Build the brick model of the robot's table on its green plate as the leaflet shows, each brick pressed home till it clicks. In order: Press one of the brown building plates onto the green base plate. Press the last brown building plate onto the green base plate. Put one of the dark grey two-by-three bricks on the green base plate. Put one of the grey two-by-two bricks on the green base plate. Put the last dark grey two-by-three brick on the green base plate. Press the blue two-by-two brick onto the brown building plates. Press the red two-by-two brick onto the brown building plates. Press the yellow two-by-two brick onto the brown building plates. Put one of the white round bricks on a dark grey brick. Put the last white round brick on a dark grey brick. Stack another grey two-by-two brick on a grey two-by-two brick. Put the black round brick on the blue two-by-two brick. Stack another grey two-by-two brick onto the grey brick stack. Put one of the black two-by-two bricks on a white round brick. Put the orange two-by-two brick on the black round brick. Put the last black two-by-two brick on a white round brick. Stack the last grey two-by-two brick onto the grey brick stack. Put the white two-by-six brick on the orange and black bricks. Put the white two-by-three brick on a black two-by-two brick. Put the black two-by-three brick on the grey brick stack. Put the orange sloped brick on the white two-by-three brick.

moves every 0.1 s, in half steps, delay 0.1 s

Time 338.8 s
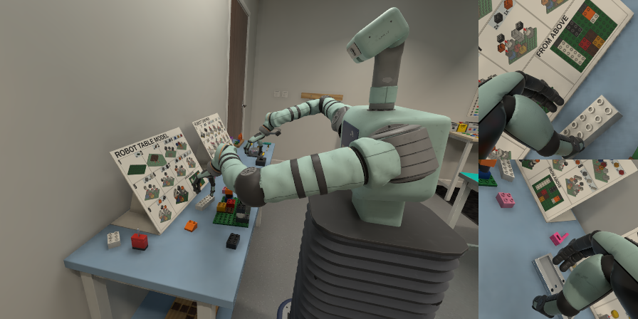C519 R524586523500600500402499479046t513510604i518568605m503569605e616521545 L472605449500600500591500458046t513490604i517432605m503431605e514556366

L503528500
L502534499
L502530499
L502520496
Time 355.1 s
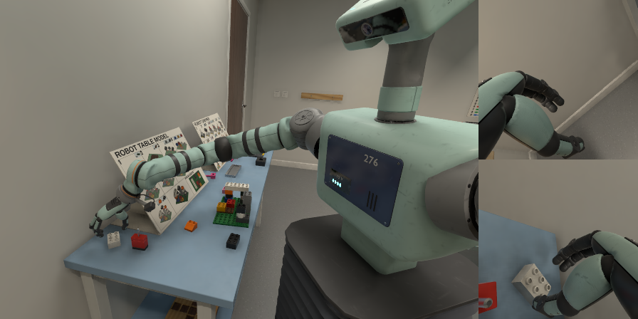C519 R413607387487597522414500449046t513510604i518568605m503569605e491557441 L505586243500600500599500484046t513490604i517432605m503432605e596517227

R501530502
R503520503
R504510502
hold
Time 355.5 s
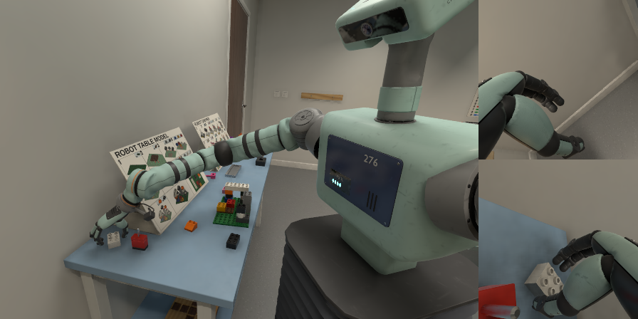C519 R412613386487597522414500449046t513510604i518568605m503569605e491560439 L505586243500600500599500484046t513490604i517432605m503432605e596517227

hold
hold
Rt500505500i500495500m500495500
hold
Rt500505500i500495500m500495500
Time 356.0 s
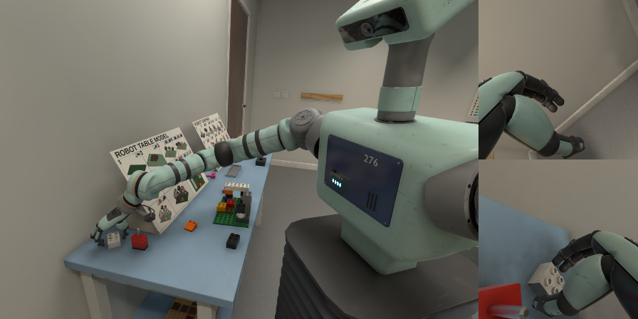C519 R413614386487597522414500449042t513512604i518566605m503567605e491560439 L505586243500600500599500484046t513490604i517432605m503432605e596517227

R501496502t500504500i500496500m500495500
Rt500504500i500496500m500495500
Ri500496500m500495500
Rt500504500i500496500m500495500
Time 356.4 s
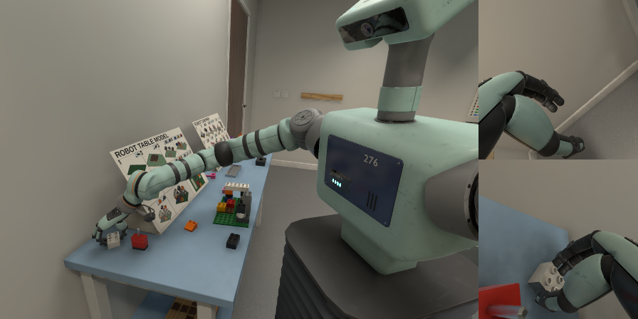C519 R413614386487597522414500449031t513517604i518561605m503561605e491560439 L505586243500600500599500484046t513490604i517432605m503432605e596517227

Rt500499500i500496500m500495500
Rt500504499i500498499m500498499
Rt501516496i500491498m501495498
Rt502528492i500486496m501493497
Rt503529490i499483495m501491497
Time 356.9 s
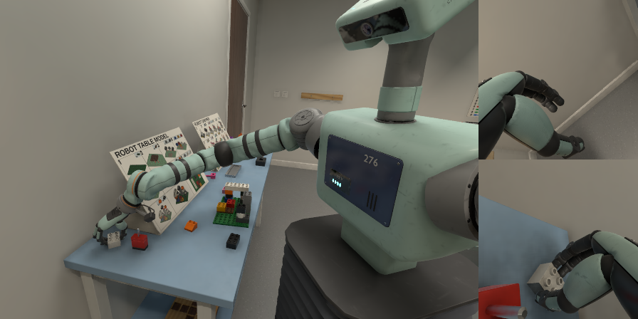C519 R413614386487597522414500449028t513518604i518558605m503558605e491560439 L505586243500600500599500484046t513490604i517432605m503432605e596517227

R501488502t502529490i499482494m500489496
R501474502498498501500i499481494
R503462503498492501500
R504456502500484500500
